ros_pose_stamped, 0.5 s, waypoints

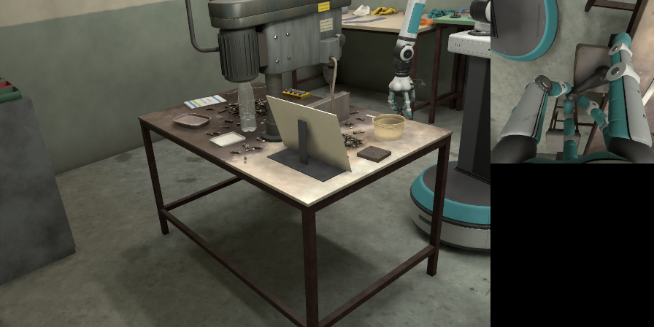R 439 -102 15, 0 0 -100, 78 -62 0, 22, tips 0 -17 144, 94 -31 144, 6 19 145, -17 11 146, -97 -31 141. Base. Camera 1908 1384 728, -37 -83 -42, -89 45 -9
pose: {position: {x: 0.4389, y: -0.1016, z: 0.0146}, orientation: {x: 0.901, y: 0.435, z: 0.000, w: 0.001}}
gripper: {position: 0.0219}
thumb: {thumb_x: 0.0000, thumb_y: -0.0168, thumb_z: 0.1439}
index: {index_x: 0.0940, index_y: -0.0312, index_z: 0.1437}
middle: {middle_x: 0.0060, middle_y: 0.0189, middle_z: 0.1453}
ring: {ring_x: -0.0171, ring_y: 0.0109, ring_z: 0.1455}
little: {little_x: -0.0973, little_y: -0.0315, little_z: 0.1412}
base: {forward: 0.0000, left: 0.0000, turn_left: 0.000}

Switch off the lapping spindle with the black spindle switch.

pose: {position: {x: 0.4388, y: -0.1017, z: 0.0318}, orientation: {x: 0.900, y: 0.435, z: 0.000, w: 0.001}}
gripper: {position: 0.0231}
thumb: {thumb_x: 0.0000, thumb_y: -0.0171, thumb_z: 0.1429}
index: {index_x: 0.0975, index_y: -0.0324, index_z: 0.1412}
middle: {middle_x: 0.0074, middle_y: 0.0193, middle_z: 0.1453}
ring: {ring_x: -0.0166, ring_y: 0.0118, ring_z: 0.1456}
little: {little_x: -0.0969, little_y: -0.0316, little_z: 0.1410}
base: {forward: 0.0001, left: -0.0001, turn_left: 0.000}
